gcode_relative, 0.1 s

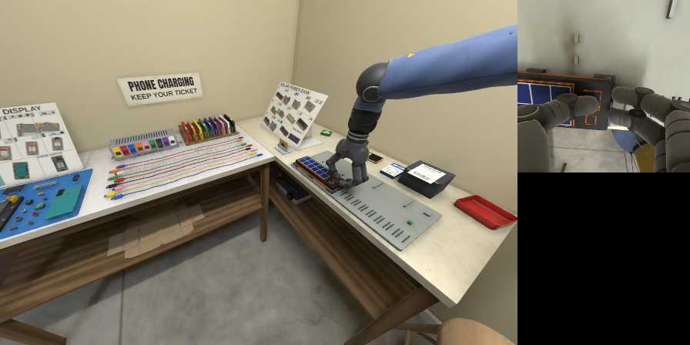R 739 -63 40, 1 0 -100, -60 -80 -1, 14, tips 0 -18 158, 15 19 160, -15 16 160. Camera 136 30 475, 74 31 -60, 38 -92 0

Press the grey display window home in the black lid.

G91 G1 X-8.7 Y-16.9 Z4.3 A-0.2 B0.0 C-1.3 S12.3
M100 (index) 0.0 -1.3 -0.8
M100 (middle) 0.0 -1.9 0.1
